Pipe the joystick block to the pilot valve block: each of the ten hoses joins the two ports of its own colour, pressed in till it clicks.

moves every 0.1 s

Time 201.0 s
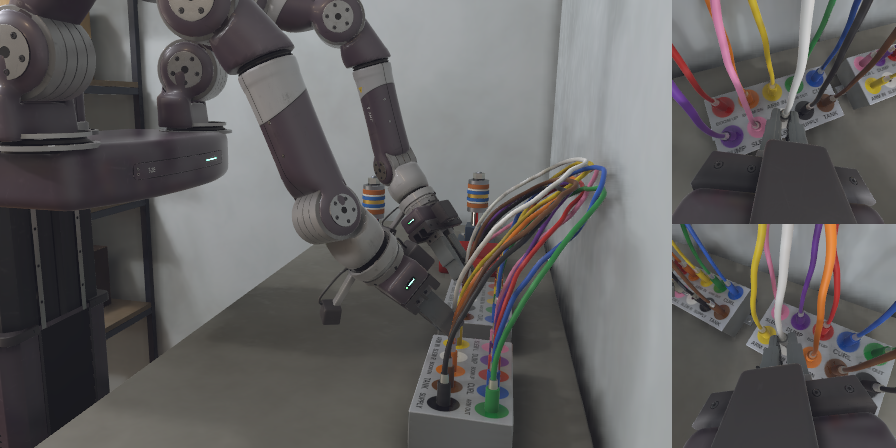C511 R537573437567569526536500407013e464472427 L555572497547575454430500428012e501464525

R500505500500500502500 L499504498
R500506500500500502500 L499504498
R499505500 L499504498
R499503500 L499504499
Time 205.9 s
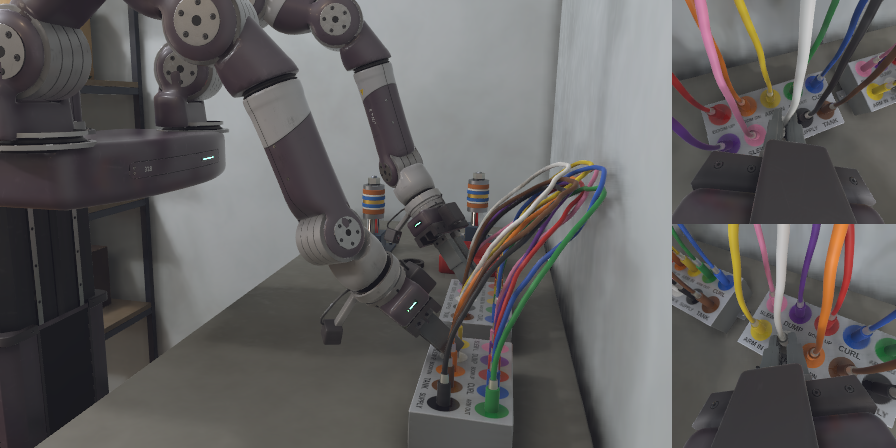C511 R537580437566571526535501406013e467479427 L557573494548576455431501428008e501466522

L496515500
L495514500
L497514499
L498514497
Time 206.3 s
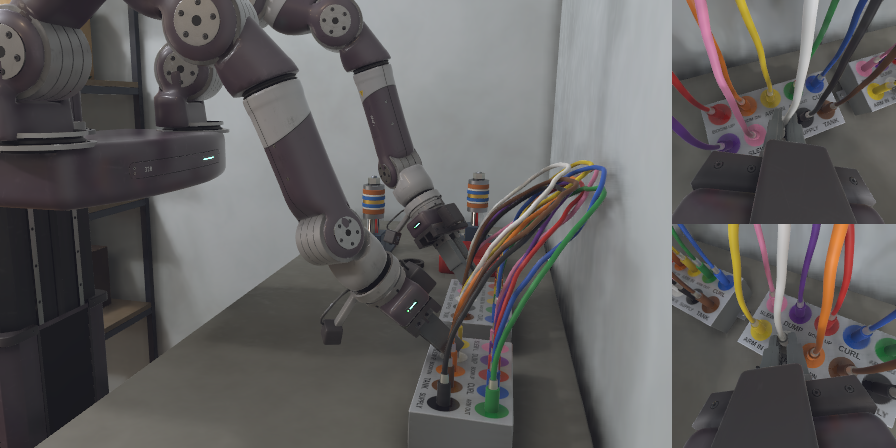C511 R537580437566571526535501406013e466479427 L557573494548575455431501428008e501467523

hold
L497513498
hold
hold
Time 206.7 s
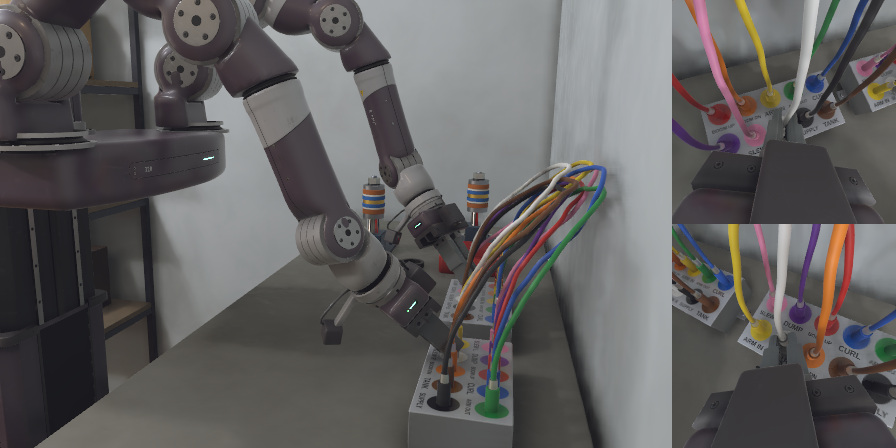C511 R537580437566571526535501406013e466479427 L557573494548576455431501428008e501466522

R497510501500500504500 L498510499500501502500
R498506501500500503500 L499506499
R498503501500500501500 L499502499499500501500
R499500500 L499500498499500499500
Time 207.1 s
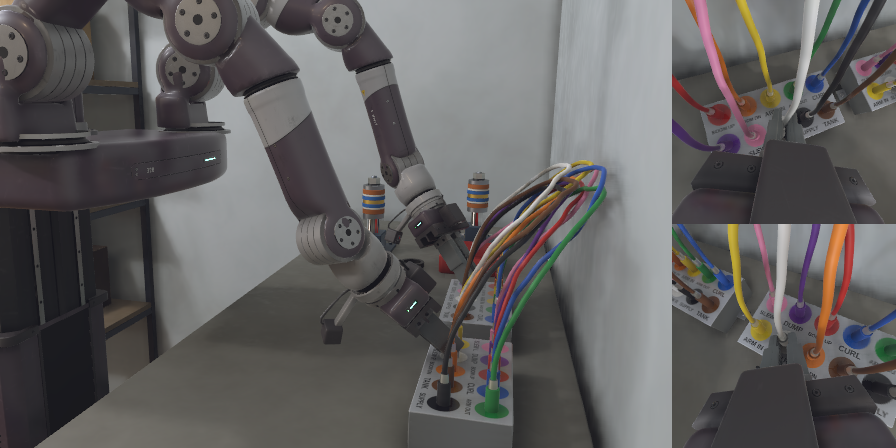C511 R537580437566571526535501406013e466478427 L557573494547576454430500428008e501466523

R499499500500500500500e503499499 L500498498
R500498500e503499499
Re502500500
L500498499499500499500
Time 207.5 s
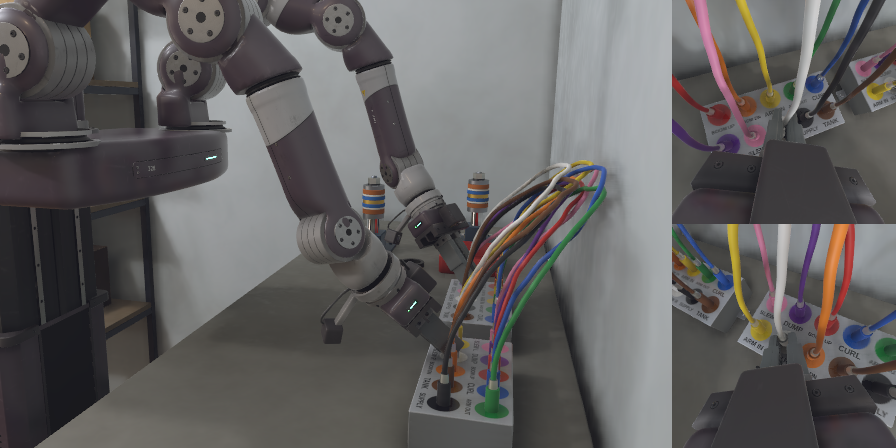C511 R537580437565571526535501406013e466477427 L557573494547575454430500428008e501466523

hold
hold
R500498500500500499510 L500498499499500499514
R500498500500500499509
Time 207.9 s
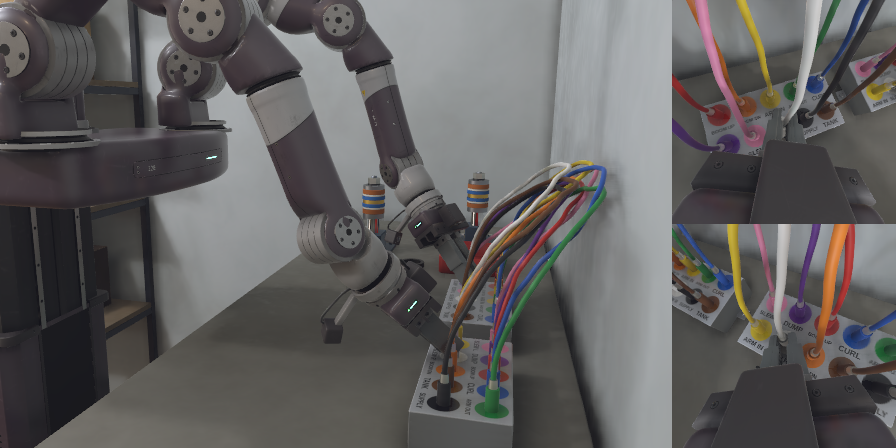C511 R537580437565571526535501406021e466477427 L557573494548575454430500428022e501466523

hold
L498499500500500500500
R496498499 L497497501
R491493498 L494492504
